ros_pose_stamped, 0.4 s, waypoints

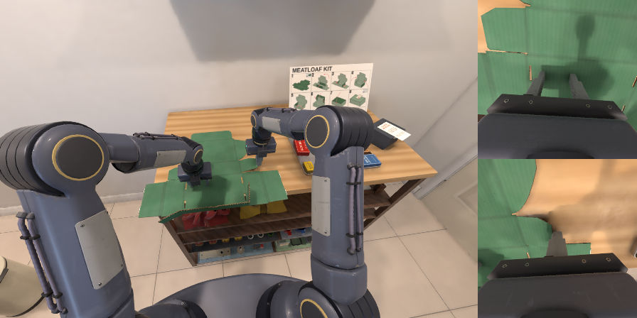R 568 -170 27, 0 -1 -100, 0 -100 1, 0. L 501 80 16, 18 0 -98, -1 -100 0, 50. Base. Head -8 47. Camera 49 -12 624, 67 -9 -73, -14 -99 0
right_pose: {position: {x: 0.5685, y: -0.1698, z: 0.0265}, orientation: {x: 1.000, y: -0.001, z: 0.002, w: 0.003}}
right_gripper: {position: 0.0000}
left_pose: {position: {x: 0.5005, y: 0.0795, z: 0.0162}, orientation: {x: 0.996, y: -0.007, z: 0.090, w: 0.001}}
left_gripper: {position: 0.0496}
base: {forward: 0.0000, left: 0.0000, turn_left: 0.000}
head: {pan: -0.140, tilt: 0.821}

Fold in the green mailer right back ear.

right_pose: {position: {x: 0.5680, y: -0.1261, z: 0.0626}, orientation: {x: 1.000, y: 0.001, z: 0.003, w: -0.001}}
right_gripper: {position: 0.0002}
left_pose: {position: {x: 0.4992, y: 0.0796, z: 0.0029}, orientation: {x: 0.996, y: -0.011, z: 0.088, w: 0.001}}
left_gripper: {position: 0.0497}
base: {forward: 0.0001, left: 0.0000, turn_left: 0.001}
